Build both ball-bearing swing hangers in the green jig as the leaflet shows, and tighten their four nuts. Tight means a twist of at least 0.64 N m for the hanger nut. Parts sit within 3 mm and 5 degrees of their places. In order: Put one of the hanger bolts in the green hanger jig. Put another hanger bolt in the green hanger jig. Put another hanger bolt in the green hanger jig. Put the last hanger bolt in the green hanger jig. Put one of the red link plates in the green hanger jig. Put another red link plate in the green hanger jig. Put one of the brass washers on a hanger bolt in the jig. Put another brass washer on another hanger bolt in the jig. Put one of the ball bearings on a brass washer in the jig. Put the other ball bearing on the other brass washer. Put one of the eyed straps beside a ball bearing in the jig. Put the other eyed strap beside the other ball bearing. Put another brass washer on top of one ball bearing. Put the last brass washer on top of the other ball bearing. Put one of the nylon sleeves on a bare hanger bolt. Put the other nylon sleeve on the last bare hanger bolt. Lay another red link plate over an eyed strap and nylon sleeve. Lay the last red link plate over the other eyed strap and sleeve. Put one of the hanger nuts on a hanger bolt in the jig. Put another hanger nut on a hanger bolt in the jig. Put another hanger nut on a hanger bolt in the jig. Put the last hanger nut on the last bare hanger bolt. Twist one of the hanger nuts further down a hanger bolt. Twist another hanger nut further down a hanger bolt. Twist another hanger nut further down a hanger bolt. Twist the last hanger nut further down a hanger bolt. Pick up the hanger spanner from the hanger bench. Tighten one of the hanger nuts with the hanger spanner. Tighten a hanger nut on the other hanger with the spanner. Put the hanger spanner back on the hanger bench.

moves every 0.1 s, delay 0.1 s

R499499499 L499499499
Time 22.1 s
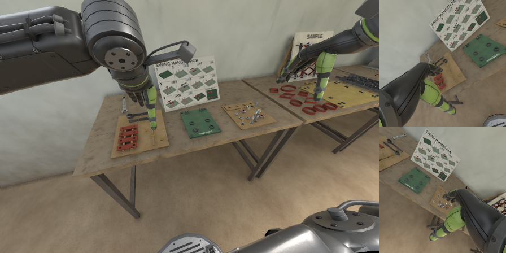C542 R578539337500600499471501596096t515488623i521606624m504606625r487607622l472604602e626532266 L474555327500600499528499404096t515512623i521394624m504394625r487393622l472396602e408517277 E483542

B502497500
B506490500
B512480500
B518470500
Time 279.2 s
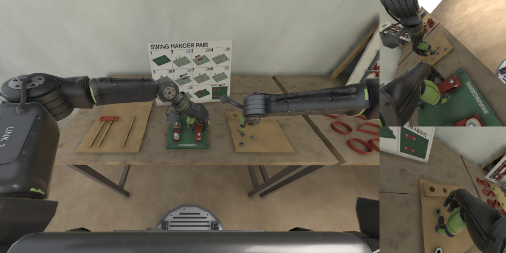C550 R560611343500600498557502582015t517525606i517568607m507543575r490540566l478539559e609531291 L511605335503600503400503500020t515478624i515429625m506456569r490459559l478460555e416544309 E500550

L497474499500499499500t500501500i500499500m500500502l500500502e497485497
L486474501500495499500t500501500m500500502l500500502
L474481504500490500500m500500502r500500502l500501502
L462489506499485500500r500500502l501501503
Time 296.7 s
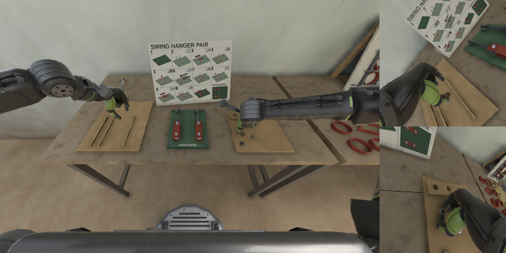C550 R560617344500600498558501581005t518532606i518560607m507543574r490540565l479539559e609537293 L435587343499600499474499404021t515479624i515428625m507456574r490460566l479461559e374535265 E500550

R500497499t501504499m500500497
R500493499m500500497r500500497
R501489499i500496499m500500497r500500497l500500498
R501488499m500500497l500500498
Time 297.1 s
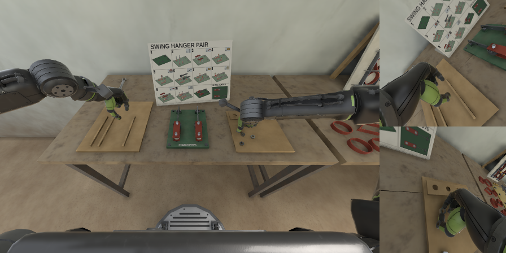C550 R560614344500600498558501581004t518532606i518561608m507543570r490540562l479539556e610536292 L435587343499600499474499404021t515479624i515428625m507456574r490460566l479461559e374535264 E500550

R501492499m500500497r500500497l500500498
hold
R500499500i501496498m500500497r500501498l500501498
hold
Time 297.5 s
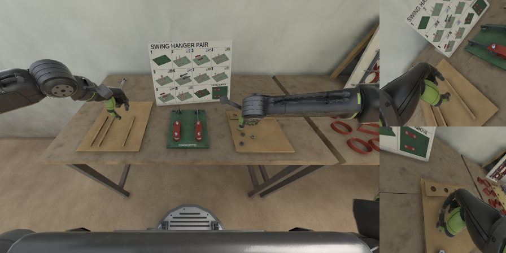C550 R560613344500600498558502581004t518532606i518560608m507543567r491540559l479540554e610535292 L435587343499600499474499404021t515479624i515428625m507456574r490460566l479461559e374535265 E500550

hold
Rm500501498r499501499l500501499
R498496499500498500500
R494490499500494500500
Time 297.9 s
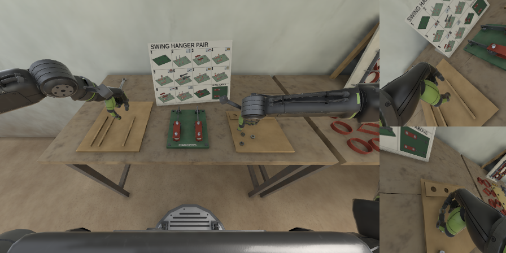C550 R560612344500600498556502583005t518532606i518560608m507544564r490541558l478541552e610535292 L435587343499600499474499404021t515479624i515428625m507456574r490460566l479461559e374535264 E500550

R487487499500487500500
R479488499500480501500e500492498
R473490499500474501500e498492499
R468490498500470500500
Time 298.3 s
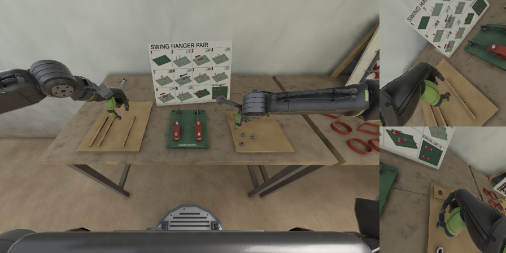C550 R551608344500600498532502595005t518532606i518560608m507544564r490541558l478541552e610532291 L435587343499600499474499404021t515479624i515428625m507456574r490460566l479461559e374535265 E500550

R466490498500468500500
R465489499500466500500
R466490499500466501500e496495502
R466491498500466501500e493494504
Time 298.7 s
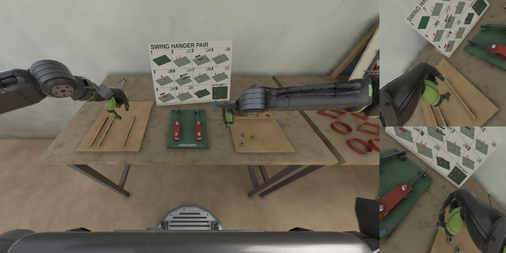C550 R536604344501600498482502598005t518532606i518560608m507544564r490541558l478541552e608530292 L435587343499600499474499404021t515479624i515428625m507456574r490460566l479461559e374535265 E500550

R466492499501467501500e491495506
R465493499501466501500
R466495499500466501500
R466496499500466501500
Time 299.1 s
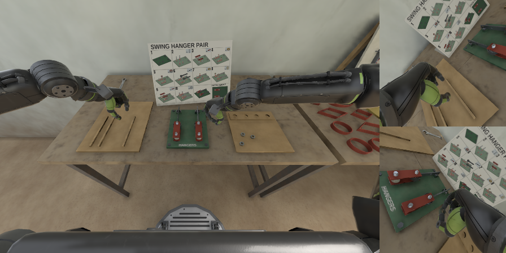C550 R521601344501600499436502577005t518532606i518560608m507544564r490541558l478541552e603528296 L435587343499600499474499404021t515479624i515428625m507456574r490460566l479461559e374535265 E500550

R466497500500467500500
R466498499500467500500
R466498499500466501500
R466497499500465501500
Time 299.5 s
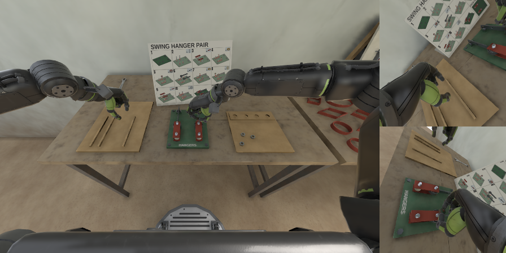C550 R504600344501600499405501530005t518532606i518560608m507544564r490541558l478541552e594534303 L435587343499600499474499404021t515479624i515428625m507456574r490460566l479461559e374535264 E500550

R467497499501466501500
R469498499501468500500e465521518
R473499499501473500500e465516515
R478499499501478501500e469511511
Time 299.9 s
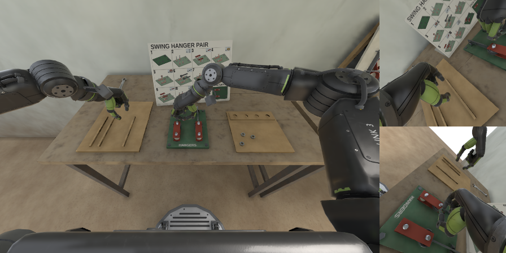C550 R492600344501600500400501490005t518532606i518560608m507544564r490541558l478541552e580544311 L435587342499600499474499404021t515479624i515428625m507456574r490460566l479461559e374535264 E500550

R485503499500484501500
R493510499500491500500
R498509500
R500504499500499500500
